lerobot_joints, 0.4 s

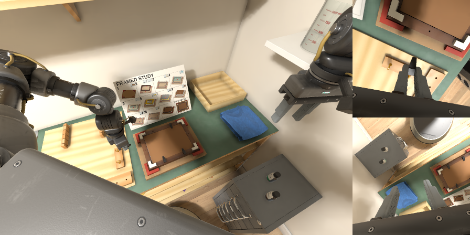R joints 132 24 -114 117 -68 32 157, 450 -170 462, 0 0 -100, -42 91 0, 50. L joints 85 58 -122 125 -60 -23 -66, 343 369 127, 0 0 -100, -60 -80 0, 13. Torso joints 839. Base. Head 20 52. Camera 121 26 768, 58 21 -79, 34 -94 0
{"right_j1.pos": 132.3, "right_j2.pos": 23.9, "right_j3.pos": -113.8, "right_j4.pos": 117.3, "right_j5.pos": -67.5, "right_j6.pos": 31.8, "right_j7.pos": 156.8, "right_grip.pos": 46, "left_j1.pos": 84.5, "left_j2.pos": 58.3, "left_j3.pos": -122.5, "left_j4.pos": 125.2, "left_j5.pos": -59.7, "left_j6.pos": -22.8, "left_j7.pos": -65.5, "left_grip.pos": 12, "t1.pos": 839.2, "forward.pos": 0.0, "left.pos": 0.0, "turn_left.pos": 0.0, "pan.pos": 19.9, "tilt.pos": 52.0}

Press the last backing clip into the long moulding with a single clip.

{"right_j1.pos": 132.2, "right_j2.pos": 23.9, "right_j3.pos": -113.8, "right_j4.pos": 117.3, "right_j5.pos": -67.5, "right_j6.pos": 31.7, "right_j7.pos": 156.9, "right_grip.pos": 46, "left_j1.pos": 86.0, "left_j2.pos": 53.4, "left_j3.pos": -121.1, "left_j4.pos": 116.0, "left_j5.pos": -59.5, "left_j6.pos": -16.4, "left_j7.pos": -102.3, "left_grip.pos": 0, "t1.pos": 839.9, "forward.pos": 0.0, "left.pos": 0.0, "turn_left.pos": 0.0, "pan.pos": 19.9, "tilt.pos": 52.0}
